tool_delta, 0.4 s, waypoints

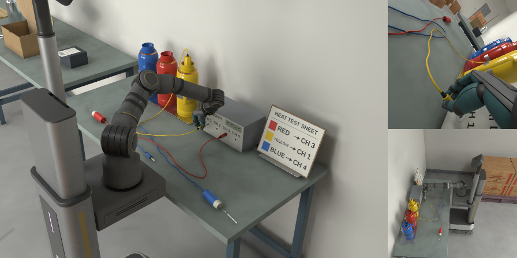R 35 1029 1656, 10 99 9, -67 0 74, 9, tips 13 28 104, 18 50 106, 3 50 105. Base. Camera 1083, 0 53 85, 100 -1 0

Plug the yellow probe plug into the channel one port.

R489499502500500498491t506539476i498472484m501487494
